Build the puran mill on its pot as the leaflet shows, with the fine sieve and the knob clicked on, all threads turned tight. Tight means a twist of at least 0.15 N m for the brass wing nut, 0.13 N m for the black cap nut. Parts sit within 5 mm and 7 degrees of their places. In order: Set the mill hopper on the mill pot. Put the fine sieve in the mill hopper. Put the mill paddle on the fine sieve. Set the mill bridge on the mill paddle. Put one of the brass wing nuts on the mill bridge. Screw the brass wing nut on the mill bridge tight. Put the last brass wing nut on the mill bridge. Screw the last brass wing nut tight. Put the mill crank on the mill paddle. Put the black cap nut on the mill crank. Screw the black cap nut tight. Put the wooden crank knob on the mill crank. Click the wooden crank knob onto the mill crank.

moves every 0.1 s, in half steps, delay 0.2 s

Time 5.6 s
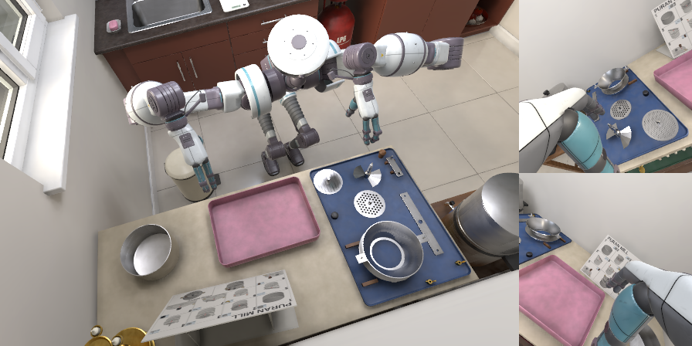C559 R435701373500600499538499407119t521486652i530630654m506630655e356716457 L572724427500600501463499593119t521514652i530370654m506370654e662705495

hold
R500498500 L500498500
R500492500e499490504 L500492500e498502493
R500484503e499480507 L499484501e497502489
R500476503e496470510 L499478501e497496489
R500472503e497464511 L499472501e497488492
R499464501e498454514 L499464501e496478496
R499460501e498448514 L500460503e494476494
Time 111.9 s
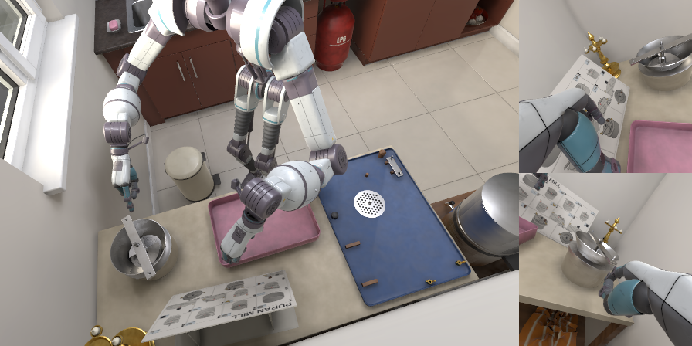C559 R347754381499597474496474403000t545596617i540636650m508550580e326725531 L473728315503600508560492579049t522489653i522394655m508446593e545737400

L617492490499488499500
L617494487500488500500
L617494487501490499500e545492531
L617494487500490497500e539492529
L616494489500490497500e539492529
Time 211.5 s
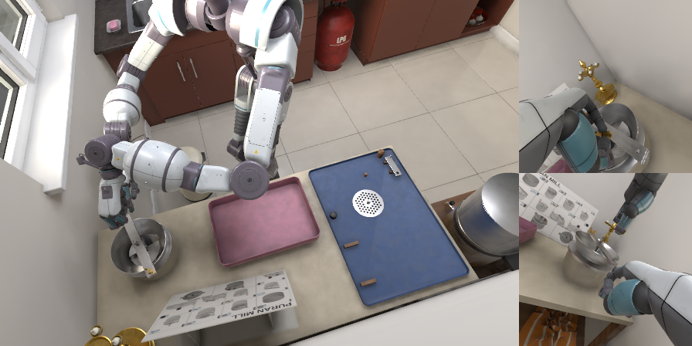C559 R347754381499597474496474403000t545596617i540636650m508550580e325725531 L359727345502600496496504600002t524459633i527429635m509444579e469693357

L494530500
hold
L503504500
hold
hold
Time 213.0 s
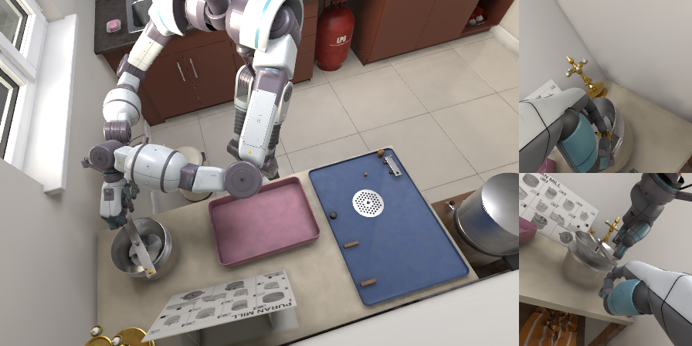C559 R347754381499597474496474403000t545596617i540636650m508550580e325725531 L356736347500600494497506600002t524459633i527429635m509444579e469698360

L501510499503500497500
L501514499503500497500
L500514500
L500514500
L500514500
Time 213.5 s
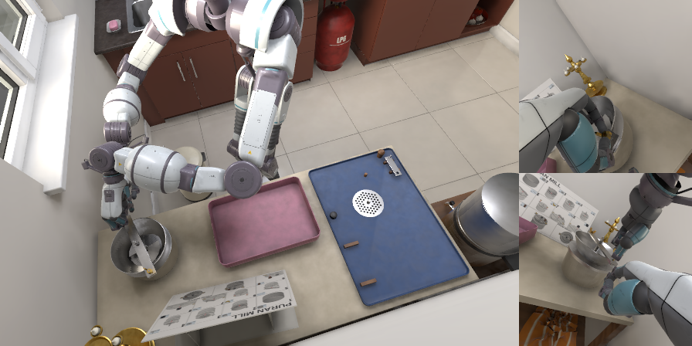C559 R347754381499597474496474403000t545596617i540636650m508550580e325725531 L357739347501600496498504600002t524459633i527429635m509444579e468699360

L500510500
L500508500
hold
hold
L501506499t501496499i501504498
Lt500499499i500501499
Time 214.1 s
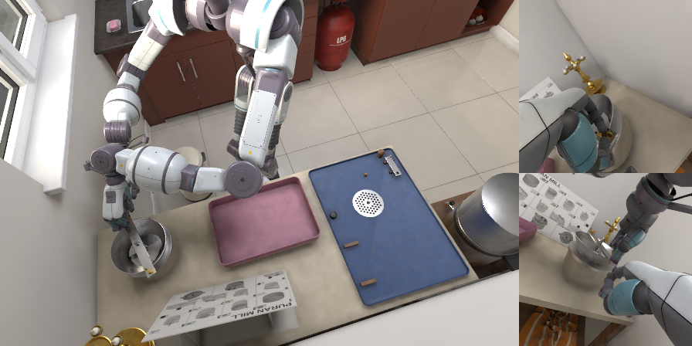C559 R347754381499597474496474403000t545596617i540636650m508550580e326725531 L357740347501600496497504600002t524459633i527430635m509444579e468700361

Lt500501500i500499500
hold
L500502500501508499500t500501500i500499500
L500494500506548500500t500501500i500499500e549478472
L499486499508592500500
L503486497508616500500e613456453
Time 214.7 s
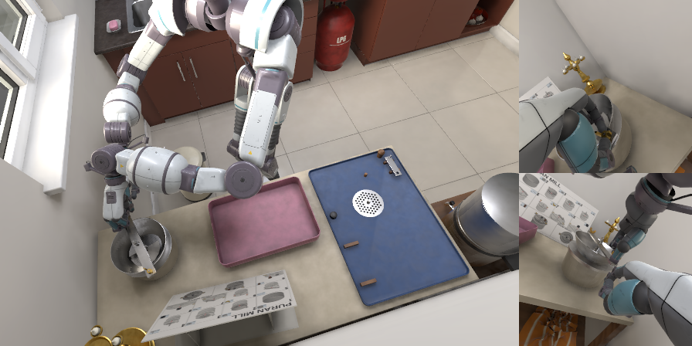C559 R347754381499597474496474403000t545596617i540636650m508550580e325725531 L357741347502600496502504600005t524461633i527428635m509444579e472699359

L501490499506620500500t500499500e604456464
L499496499503612503500e584460473
L496498499503602503500
L496500499503592503500e538454478
L497498500503582503500
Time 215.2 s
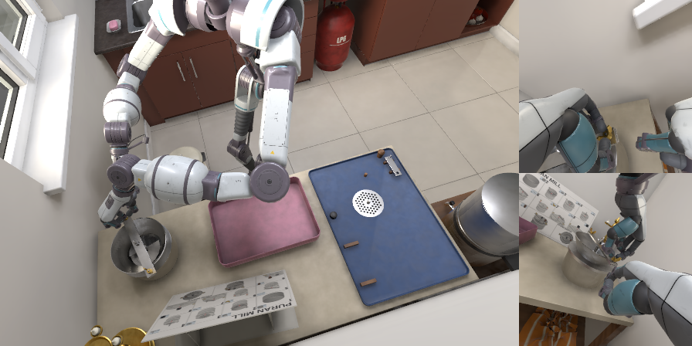C559 R347754380499597474496474403000t545596617i540636650m508550580e326725531 L356739347502600499583499556005t524460633i527426635m509444579e493688350

L500498497503576503500i500502499e505442480
L499500499503572500500t500499500e490438482
L498498496501572501500
L499500499503572500500
L499500499503574500500i500503499
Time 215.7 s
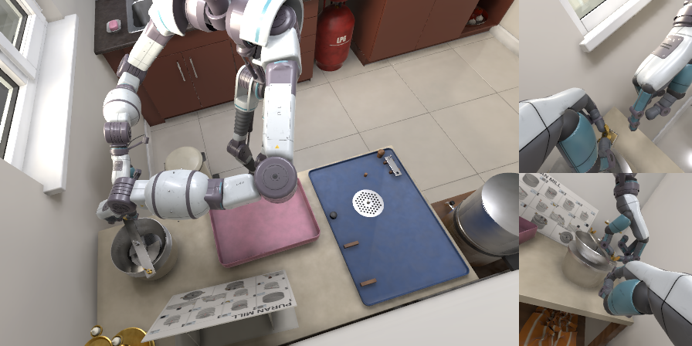C559 R347754381499597474496474403000t545596617i540636650m508550580e325725531 L355739347500600499599499484005t525460634i527426635m509444579e492675346

L497500500501578499500t499499500e439508511
L499500501500586497500
L499500501500592497500
L499502501500602497500i500504499e385490525
L499500501500612497500i501504499
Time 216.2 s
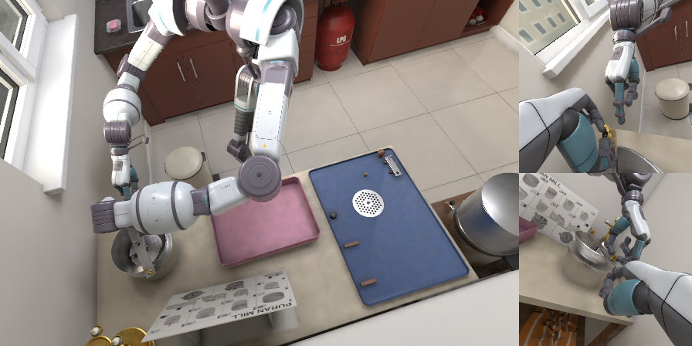C559 R347754381498597474496474403000t545596617i540636650m508550580e325725531 L355739348499600499565500424005t524460634i527426635m509444579e477678349

L500500503498620496500t500499500
L502500504500622494500e358464553
L501494501500566494500i501504498
L500484497498472496500t500499499
L503480491499404499500e602514457
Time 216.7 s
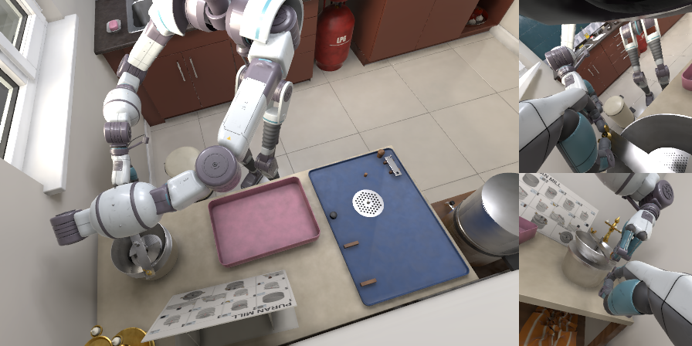C559 R346754381499597474496474403000t545596617i540636650m508550580e326725531 L354738349499600501481501402004t524460634i527428635m509444579e448672358

L505474491501382501500e635514449
L504476493502384504500i499496501m500501505e638510457
L501484499502392504500i499495501m500502509e627508469
L500492500502400504500i499496501m500502509e610488472
L501498501502412504500m500500507e591476477
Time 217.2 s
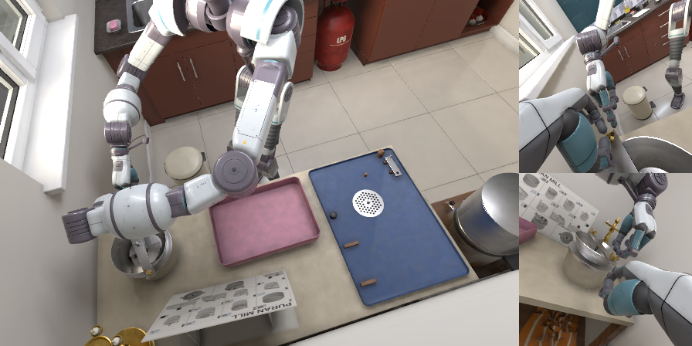C559 R347754380499597474496474404000t545596617i540636650m508550580e325725531 L355734347501600499565499424002t524458633i527427634m509445584e476674348

L503498497500422506500i500499501m500499505
L503496500500428506500
L503496500502428504500m500500502e544466489
L501498501500430503500
L501498501500432503500e518472492
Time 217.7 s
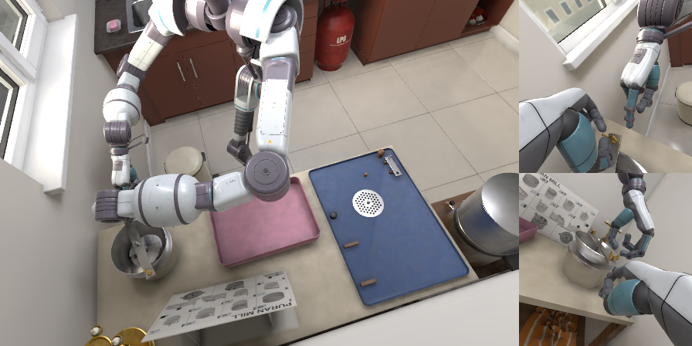C559 R347754380499597474496474403000t545596617i540636650m508550580e325725531 L355733347501600500597499477003t524459633i527425636m509445592e492668344

L503502503500434503500
L503500500499430501500
L501498501499424501500
L500498503499420501500e470518508
L502500504499412499500
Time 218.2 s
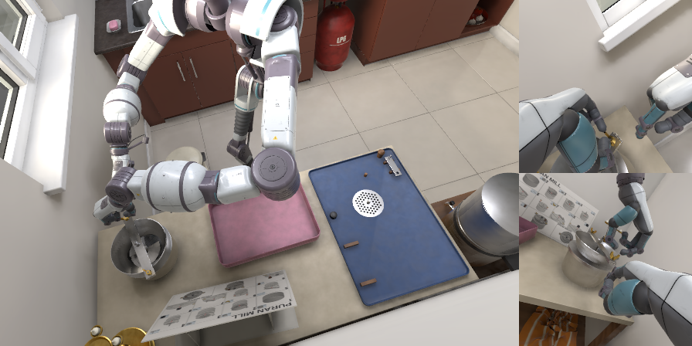C559 R347754381499597474496474403000t545596617i540636650m508550580e325725531 L356733347500600501593500537003t524459633i527425636m509446592e494666344

L500498503499400499500e428522514
L500502506499388499500
L499500504497380500500e386532530
L500498506497398497500
L499498504497442497500
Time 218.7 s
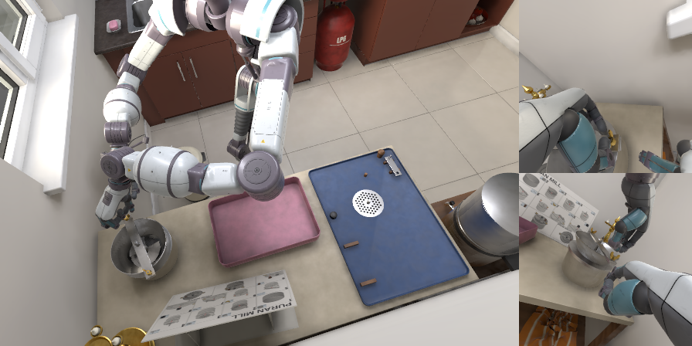C559 R347754381499597474496474403000t545596617i540636650m508550580e326725531 L357733347499600502533499594003t524459633i527425636m509446592e477673348

hold
L503500500
hold
L500502500
L504514498500500497500
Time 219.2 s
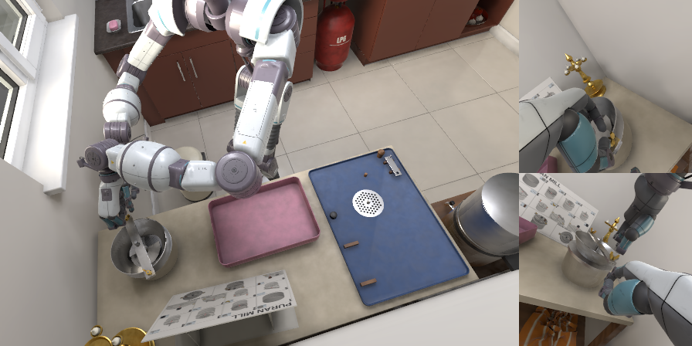C559 R347754381499597474496474403000t545596617i540636650m508550580e325725531 L357733348499600500497500600003t524459633i527425636m509446592e469675350

L510528498
L511532497
L507526498500506500500e510504498
L500516497500544500500e542484485
L497510497500588500500e581470473
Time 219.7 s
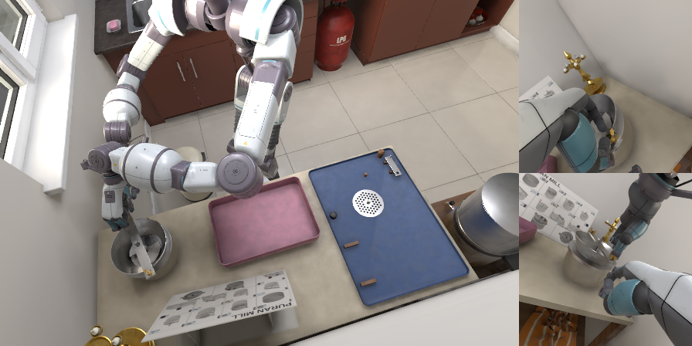C559 R347754381499597474496474403000t545596617i540636650m508550580e325725531 L358738347500600500497500600004t524459633i527425636m509446592e470678351

L500502494500614500500e604464469
L501498496501616501500
L498498496501606501500t499499501
L496498496503592503500e558470486
L497500497503582500500e535454486
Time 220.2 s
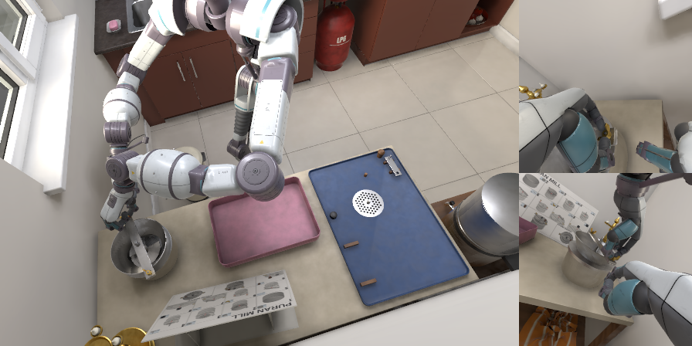C559 R347754381499597474496474404000t545596617i540636650m508550580e326725531 L358740347501600499569500573004t525459633i527424636m509446592e490670345

L499500499503576500500t499499500e518452490
L499498499501570501500i500501499
L497500500503564503500i500502499
L496500499504562501500t500499499
L496498499503564500500
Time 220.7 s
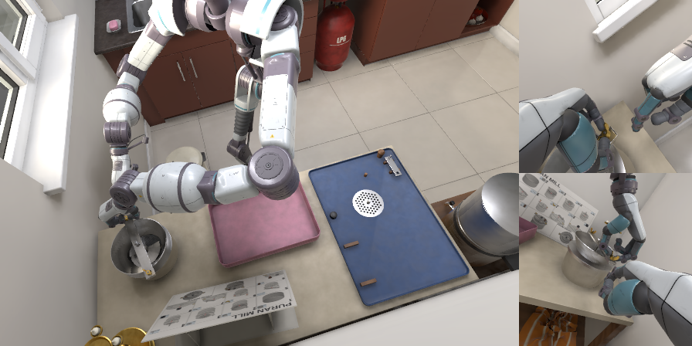C559 R347754381499597474496474403000t545596617i540636650m508550580e325725531 L357740347501600499599499514004t524459634i527424636m509446592e494662343

L496498502501564499500i500503499
L496500502500566500500e469552512
L494500503500566500500e461576521
L497502503501574499500
L497502503500586497500i500502499
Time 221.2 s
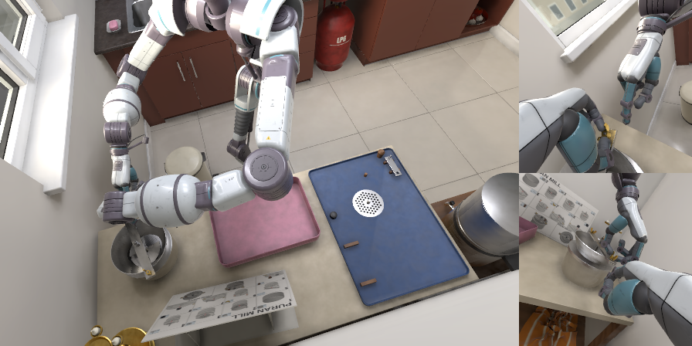C559 R347754381499597474496474403000t545596617i540636650m508550580e325725531 L356739347500600500589500454003t524459633i527425635m509446592e487671345

L497502503500596497500
L497502503498606496500t501499499
L499500504498614496500
L499500504498620496500e354468549
L499498504498608496500
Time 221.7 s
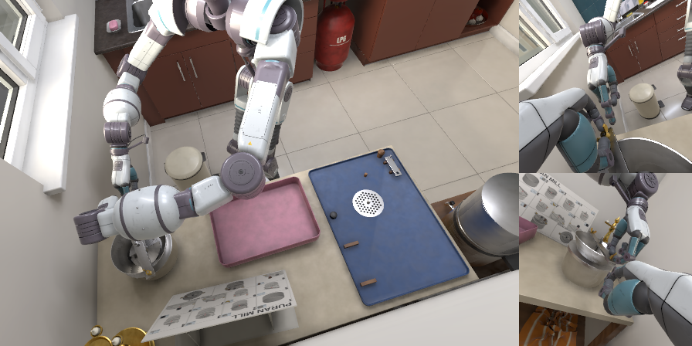C559 R347754381498597474496474403000t545596617i540636650m508550580e325725531 L355740348499600500523501403003t524458633i527425635m509446592e462675353

L499488499497530494500
L500482497496440496500t499500500e559502473
L504478490497388497500i500499500e620508449
L507476490499378501500e640510449
L504482493500384503500i500499501e636508459
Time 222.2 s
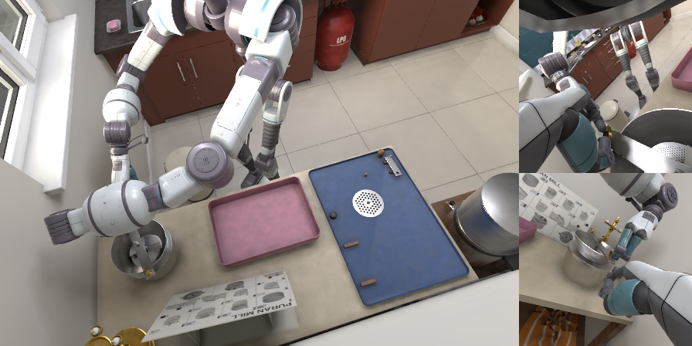C559 R346754381499597474496474404000t545596617i540636650m508550580e325725531 L354737349500600500509500400002t525458633i527427635m509446592e459672353

L501488496499390504500e628486464
L500494500500402506500e603444468
L501496499500416506500e577424471
L506496497500428506500
L507502498500434503500e542452488
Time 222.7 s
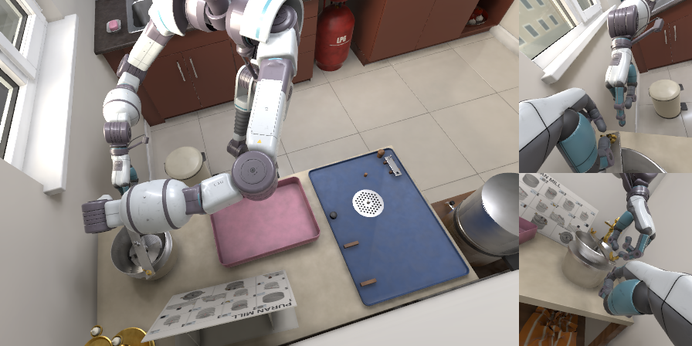C559 R347754381499597474496474404000t545596617i540636650m508550580e325725531 L355734347501600500589499454003t524458633i527425636m509446592e486664344

L503498500500436503500e528448491
L500496500500438503500e514442494
L503504503500440503500
L503500500499442501500
L504500501499438501500
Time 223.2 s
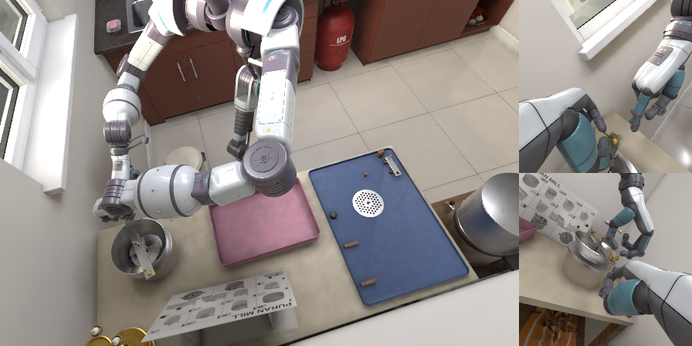C559 R347754381499597474496474403000t545596617i540636650m508550580e325725531 L356734347501600501600499503003t524458633i527425636m509446592e492652342

L503502500499432501500e490510502
L501500501499426501500
L499498501497420500500
L502500504499408499500e439522509
L502502504499394499500e417520515
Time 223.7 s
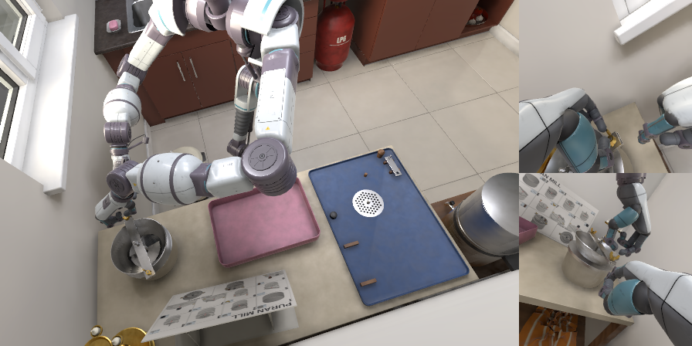C559 R347754381499597474496474403000t545596617i540636650m508550580e326725531 L356734347500600501577500564003t524458633i527425636m509446592e489655343

L499500504497382500500e394522524
L499498504496386499500
L500500506497424497500
L502504504498468496500
L503500500
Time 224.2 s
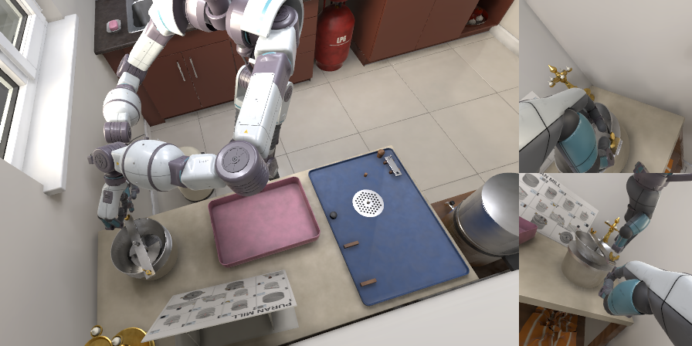C559 R347754381499597474496474403000t545596617i540636650m508550580e325725531 L357734347498600500504500600003t524458633i527425636m509446592e468662348

hold
hold
hold
hold
L497502500
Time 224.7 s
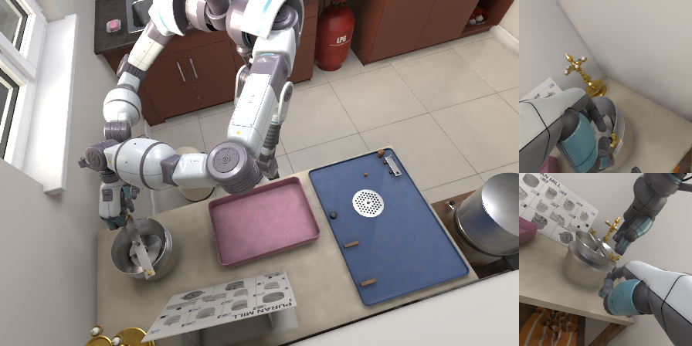C559 R347754381499597474496474403000t545596617i540636650m508550580e325725531 L357734348500600500497500600003t524458633i527425636m509446592e467662348

hold
hold
hold
L506512503
L511524503e506506500
L510530501e504510501
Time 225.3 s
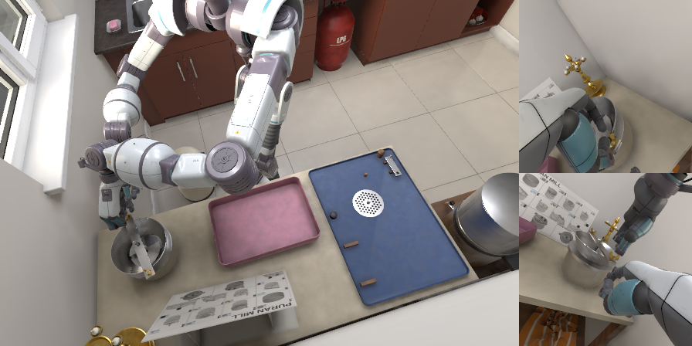C559 R347754381499597474496474403000t545596617i540636650m508550580e325725531 L357734348500600500497500600003t524458633i527425636m509446592e467662348

L503524500500508500500e507506498
L499518499501548499500e541492486
L498508496501592499500e583474474
L498496493500614500500e601464472
L501498496501616501500
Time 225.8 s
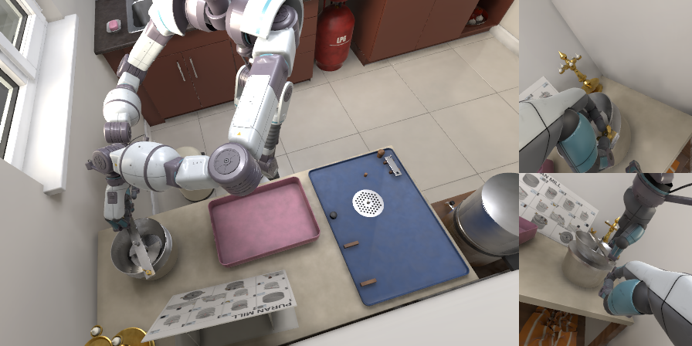C559 R347755381499597474496474403000t545596617i540636650m508550580e325725531 L358741348501600500518500598003t524458633i527425636m509446592e474661346

L498498496501604501500e579472484
L498498496503588503500
L497498497503578503500t499500500e530456492
L497500497504572501500i500501499
L497496497501564501500t499500501
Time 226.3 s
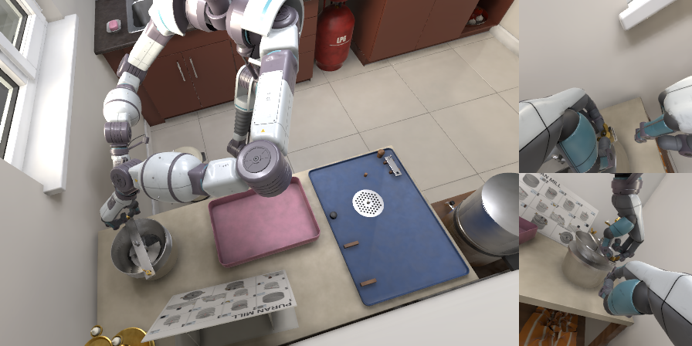C559 R347754381499597474496474404000t545596617i540636650m508550580e325725531 L357740348502600499588499548004t525459633i527424636m509446592e490653342

L497498497501556501500
L497498497501554501500
L496498499503554500500t500499500
L496498499503556500500e496554504
L494500500503560500500t499499499i500502499e493588510
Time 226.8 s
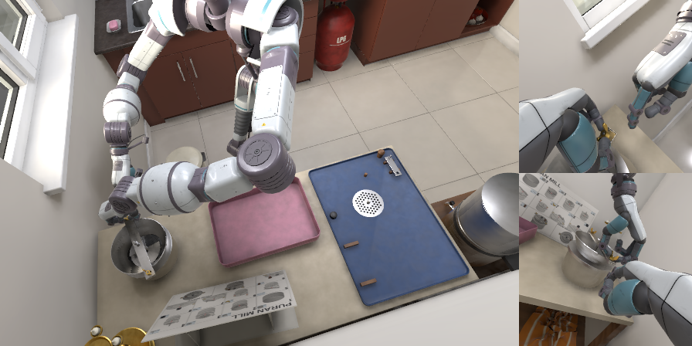C559 R347754381499597474496474403000t545596617i540636650m508550580e325725531 L356740347501600499600499497004t524459634i526424636m509446592e489650342

L497500500501562499500e485604516
L496500502501562499500t499498499e471602522
L496500502501572499500e445584525
L496502502501588499500
L494500503500600497500
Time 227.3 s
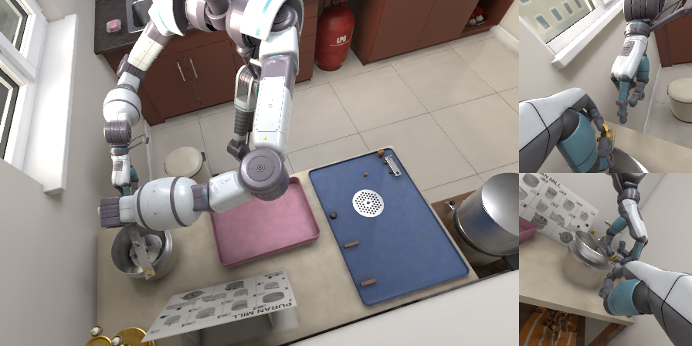C559 R347754381499597474496474403000t545596617i540636650m508550580e325725531 L356740347500600500585500447004t524459634i527425635m509446592e484672346

L496500504500610497500
L497500506498618496500t500499499e357478543
L497500506500624494500
L497492503500596494500i500502500
L499488501500510497500e480488503
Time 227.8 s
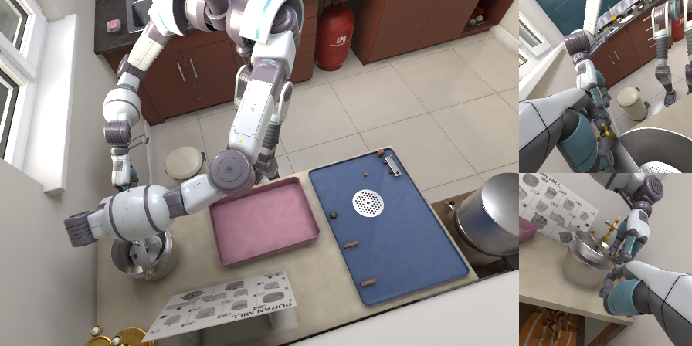C559 R347754380498597474496474403000t545596617i540636650m508550580e325725531 L355740348498600500498500400003t524458633i526424635m509446592e454672355

L500480497499426499500e576500464
L505476491499386499500e626508449
L504474493501380501500t500500501i500499500e636508453
L503482497502386504500e635504460
L499486499502392504500t500501500e622474465
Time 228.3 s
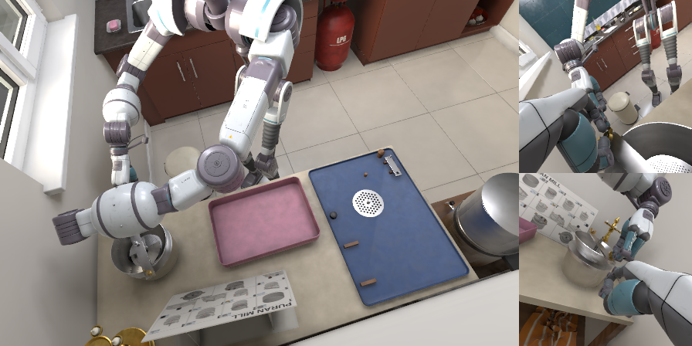C559 R347754380499597474496474403000t545596617i540636650m508550580e325725531 L355737348501600499534498406002t524458633i527426635m509446592e467672350

L500492500500406506500e595442469
L503496500500420506500e572438477
L504496498500430506500
L504500498502434504500e539460491
L500498500502436504500e525448491
